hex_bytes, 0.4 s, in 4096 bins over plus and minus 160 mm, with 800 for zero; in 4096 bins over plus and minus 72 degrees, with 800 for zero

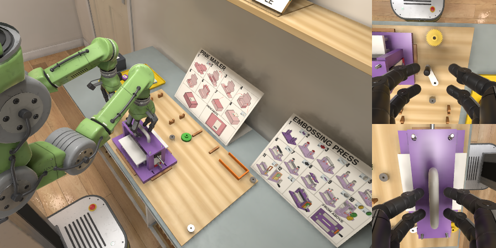R -107 725 611, -3 100 -2, -77 -3 -64, 28, tips 18 -22 146, 18 22 147, -18 22 147, -18 -22 146. L -245 723 751, 0 100 0, -63 0 78, 41, tips 19 29 147, 18 -28 146, -18 -28 146, -18 28 146. Base. Camera 895, 7 74 67, 100 -9 0

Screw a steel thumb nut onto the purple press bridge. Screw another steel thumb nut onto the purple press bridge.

8078077C3800800800C5F800800800800800800800800800800800800800800800800800800ACB800800800800800800800800800800800800800800800
